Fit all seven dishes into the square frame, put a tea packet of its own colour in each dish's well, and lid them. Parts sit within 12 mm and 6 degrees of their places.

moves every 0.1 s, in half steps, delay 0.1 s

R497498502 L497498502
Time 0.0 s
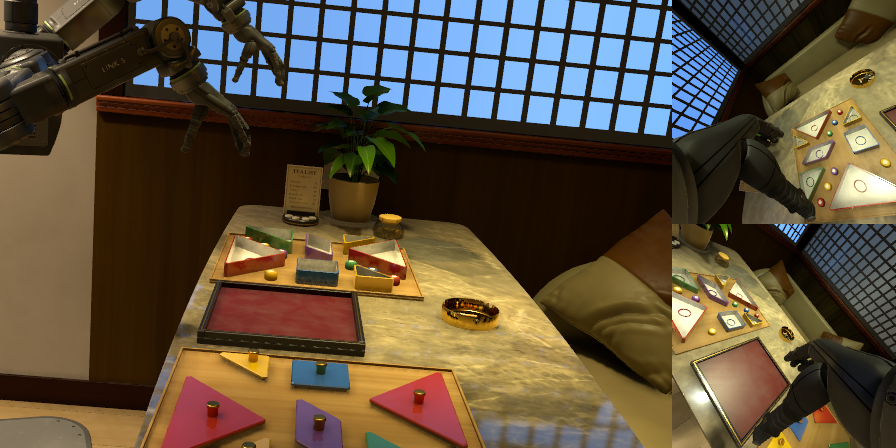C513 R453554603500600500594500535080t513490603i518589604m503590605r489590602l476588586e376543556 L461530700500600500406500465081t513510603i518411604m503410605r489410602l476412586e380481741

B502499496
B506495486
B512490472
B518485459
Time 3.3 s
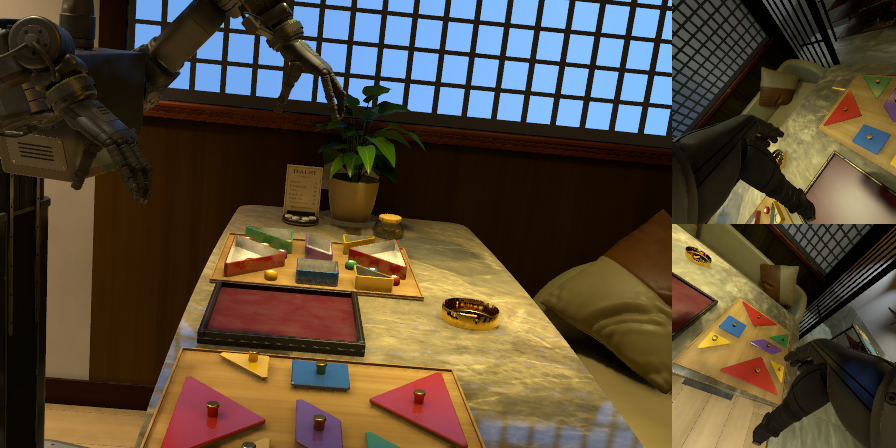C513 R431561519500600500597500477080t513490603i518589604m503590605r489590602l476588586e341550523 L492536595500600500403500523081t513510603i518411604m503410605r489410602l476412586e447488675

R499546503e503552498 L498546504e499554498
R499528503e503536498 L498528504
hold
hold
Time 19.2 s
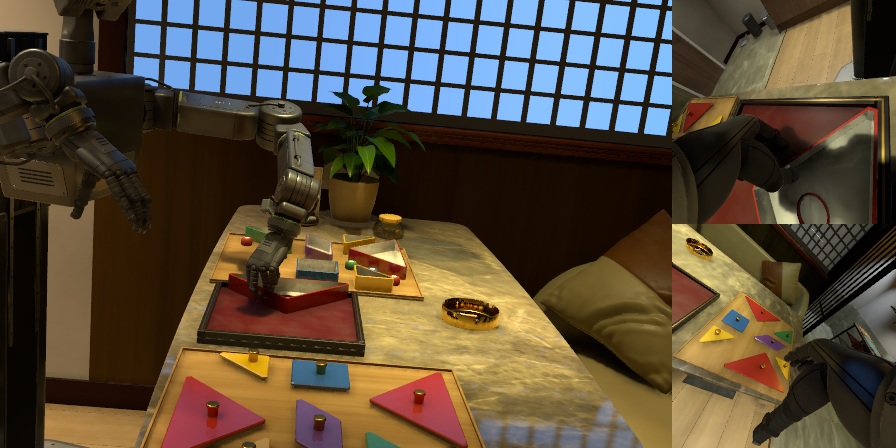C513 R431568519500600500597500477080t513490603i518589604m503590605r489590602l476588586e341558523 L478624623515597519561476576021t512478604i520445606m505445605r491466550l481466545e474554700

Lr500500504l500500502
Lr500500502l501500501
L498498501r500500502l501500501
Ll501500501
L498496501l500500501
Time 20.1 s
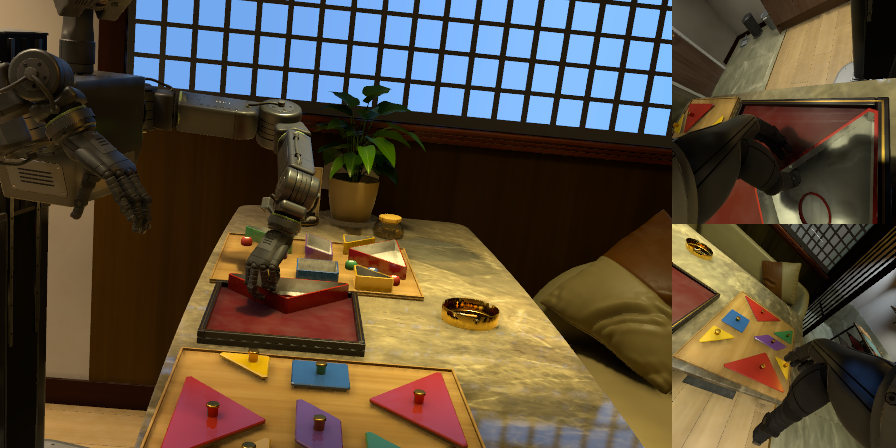C513 R431568519500600500597500477080t513490603i518589604m503590605r489590602l476588586e341558523 L478622623515597519561476576024t512479604i520442606m505442605r491466555l482467550e474553700

L502452508500488500500e498468513
L514448522500474500500e497464530
L533452543500456500500e493464551
L550464568500440500500e487466571
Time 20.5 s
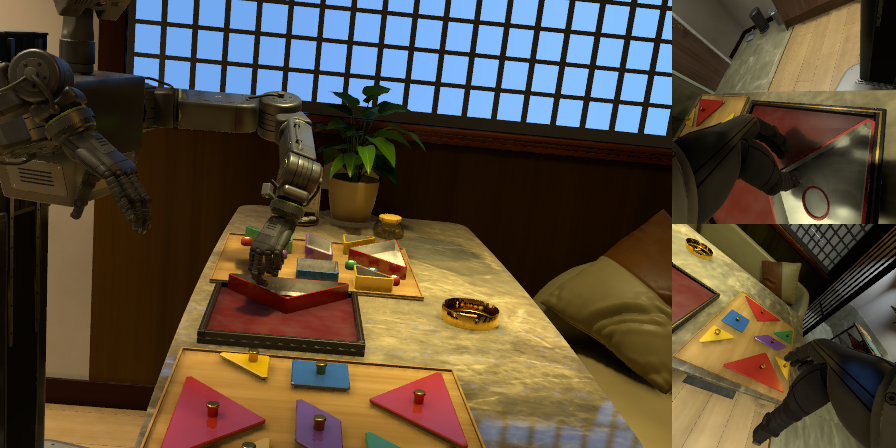C513 R431568519500600500597500477080t513490603i518589604m503590605r489590602l476588586e341558523 L481614626512597521550476583024t512479604i520442606m505442605r491466555l482467550e473548705

Re502498499 L567476588500430500500
L579486604500426500500
L590492616500426500500
L595498625500426500500
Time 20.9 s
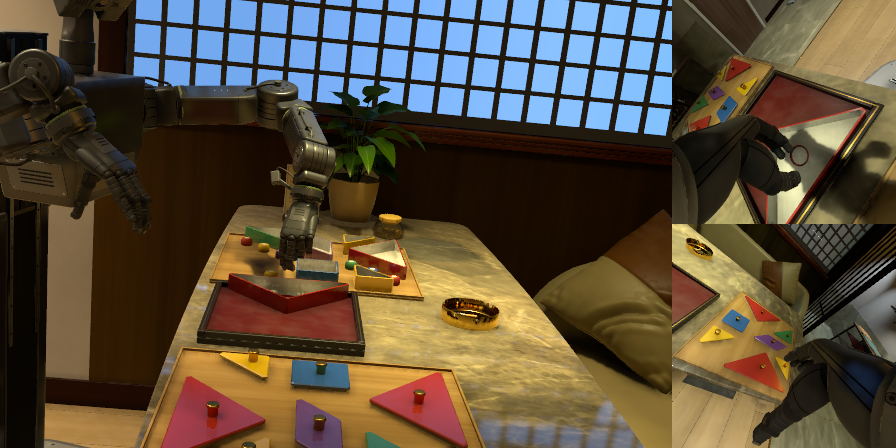C513 R431568519500600500597500477080t513490603i518589604m503590605r489590602l476588586e341558523 L493611642502597524512476596024t512479604i520442606m505442605r491466555l482467550e469544720

L597498628499426498500
L598498630499426498500e469500568
L599498632502428499500e468496559
L599500632502428499500e477498542
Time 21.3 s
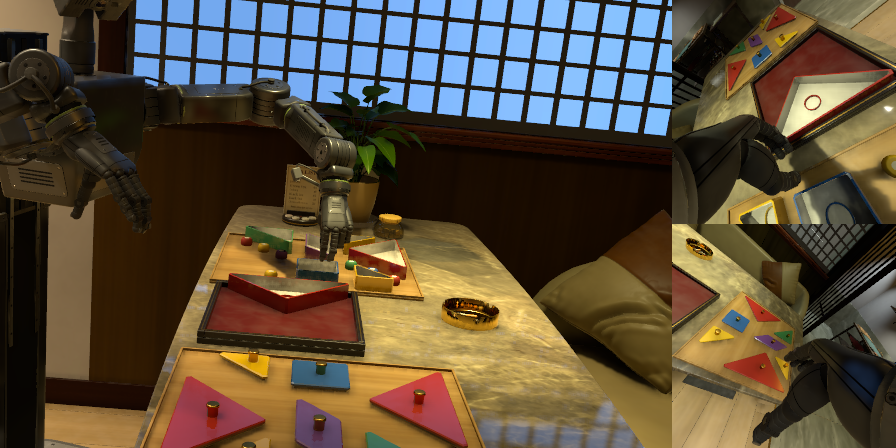C513 R431568519500600500597500477080t513490603i518589604m503590605r489590602l476588586e341557523 L509611663492597522471476593024t512479604i520442606m505442605r491466555l482467550e464544732

L599500632502428499500e482502532
L599500632502428499500e483506527
L599498632502428499500e491502512
L599498632502428499500
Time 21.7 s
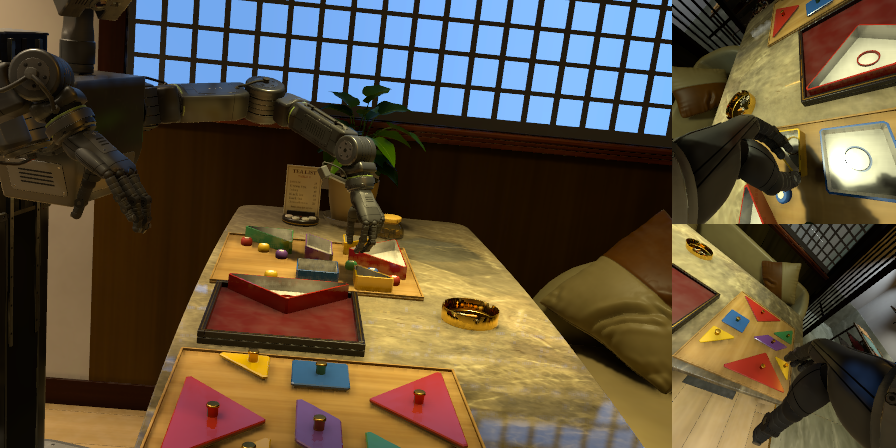C513 R431568519500600500597500477080t513490603i518589604m503590605r489590602l476588586e341557523 L526611685483597517435476572024t512479604i520442606m505442605r491466555l482467550e461545737

L599498632501426497500
L595500625501426497500
L588504617501424497500
L577510603502426499500
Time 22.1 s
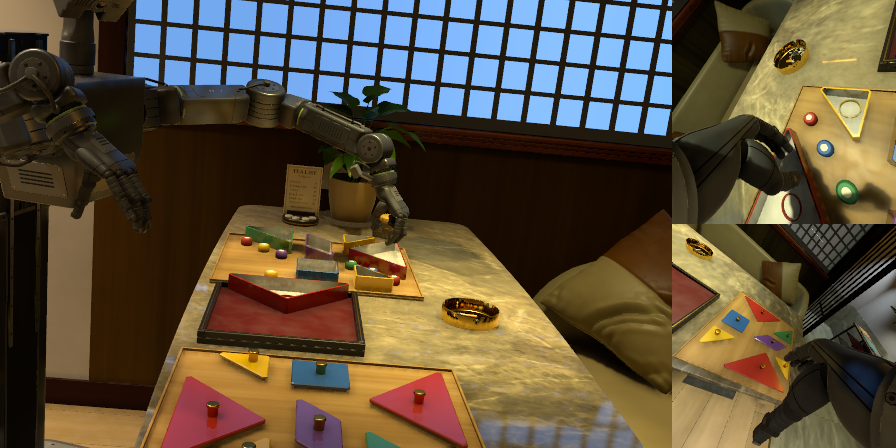C513 R431568520500600500597500477080t513490603i518589604m503590605r489590602l476588586e341558523 L542611707477597508411476538024t512479604i520442606m505442605r491466555l482467550e462547735

L565518587503432498500
L548524564503444498500
L530530542503458498500
L515530521502472499500e516520469
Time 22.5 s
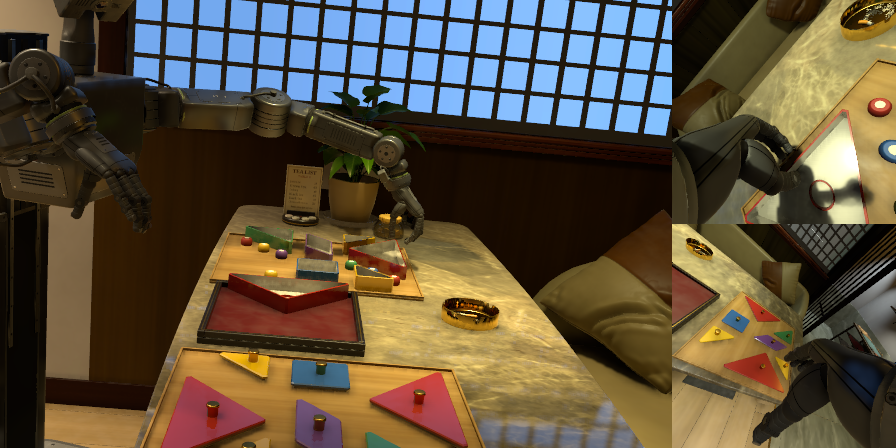C513 R431568520500600500597500477080t513490603i518589604m503590605r489590602l476588586e341558523 L551615719476597500403476505024t512479604i520442606m505442605r491466555l482467550e466551729

L507528508e512512474
L501520502e508510483
hold
L497504499
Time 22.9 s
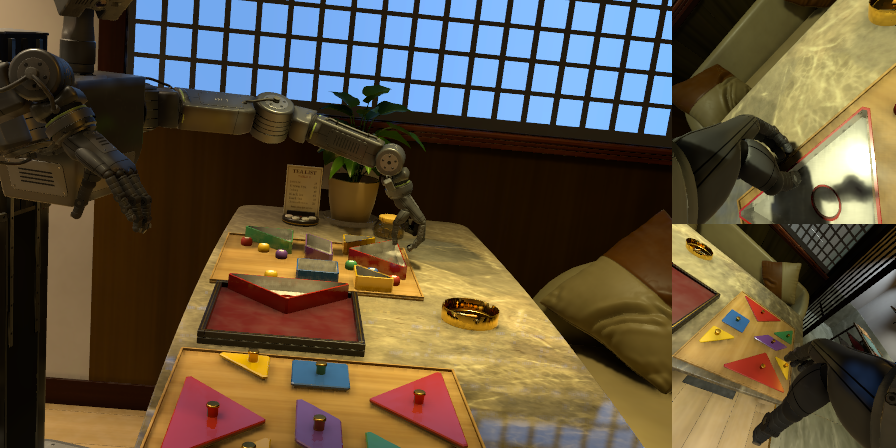C513 R431568519500600500597500477080t513490603i518589604m503590605r489590602l476588586e341557523 L552619720476597499403476499024t512479604i520442606m505442605r491466555l482467550e467553726

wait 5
L497498499
hold
hold
L497498499
